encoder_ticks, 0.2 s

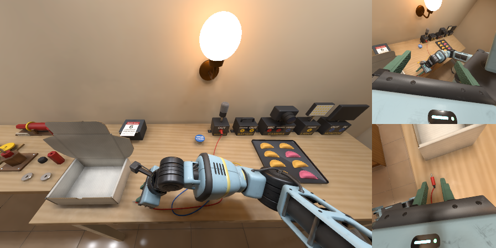R joints 73 7 -79 107 51 -68 7, 339 161 891, 5 59 -81, 100 -8 0, 32. L joints 64 76 36 133 -49 86 31, 241 282 1351, 57 -72 -41, -72 -67 18, 110. Torso joints 457. Base. Head 0 41. Camera 166 0 1382, 75 0 -66, 0 -100 0
2883,2128,1145,3268,2634,1269,2126,32,2778,2910,2456,3566,1487,3023,2398,110,457,0,0,2048,2047,2518

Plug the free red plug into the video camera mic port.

2876,2118,1135,3254,2636,1286,2102,32,2778,2910,2455,3566,1487,3023,2398,110,458,0,0,2048,2047,2518
